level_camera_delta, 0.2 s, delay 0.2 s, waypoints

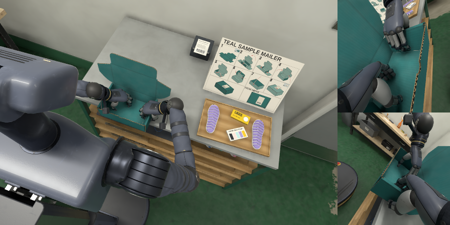R -7 1009 487, -6 100 2, -94 -6 34, 23, tips 15 30 123, 21 68 125, 4 68 124, -13 67 121, -28 66 109. L -146 1019 551, 1 100 0, -91 1 -41, 54, tips 15 -10 124, 21 -80 125, 4 -79 125, -13 -81 122, -27 -82 109. Base. Camera 1856, 8 88 46, 100 -10 0

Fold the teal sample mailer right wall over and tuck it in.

R506500500504501514480t502518495i500486496m500493498r501494498l501499500 L497514499500500501484t501490500i500502500m500500500r500500500 B500500500
